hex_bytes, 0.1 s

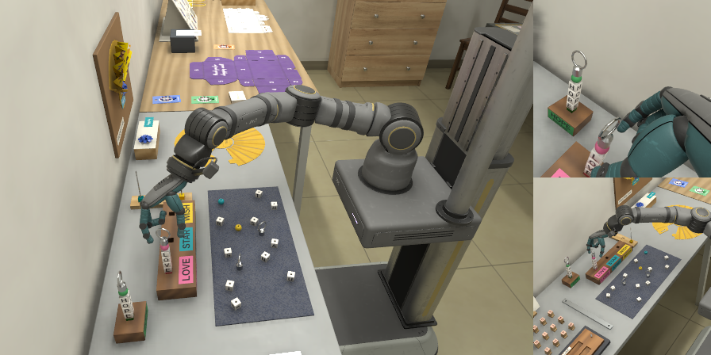R -167 545 527, 14 91 -40, -96 2 -29, 28, tips 13 10 105, 13 66 106, 5 36 60. Camera 665, 3 60 80, 100 -5 0

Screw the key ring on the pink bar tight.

80D7C07CD80473780381F7FF8147F580080080080080F80C
